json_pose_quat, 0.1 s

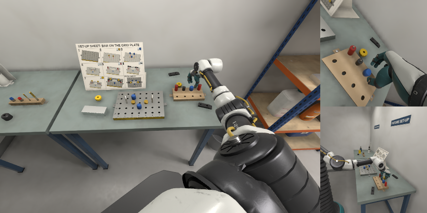R 492 -625 74, -1 0 -100, 98 -20 -1, 39, tips 15 19 124, 24 74 125, 7 74 126, -10 40 66, -21 40 60. Base. Head -35 50. Camera 54 -51 679, 52 -37 -77, -58 -81 0
{"arm": {"position": [0.492, -0.625, 0.074], "rotation": [0.002, -0.775, -0.632, 0.004], "gripper": 0.039, "thumb": [0.015, 0.019, 0.124], "index": [0.024, 0.074, 0.125], "middle": [0.007, 0.074, 0.126], "ring": [-0.010, 0.040, 0.066], "little": [-0.021, 0.040, 0.060]}, "base": [0.000, 0.000, 0.000], "head": [-0.619, 0.879]}

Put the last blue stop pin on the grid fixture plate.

{"arm": {"position": [0.492, -0.625, 0.073], "rotation": [0.001, -0.775, -0.632, 0.004], "gripper": 0.040, "thumb": [0.015, 0.020, 0.124], "index": [0.024, 0.075, 0.125], "little": [-0.022, 0.040, 0.059]}}
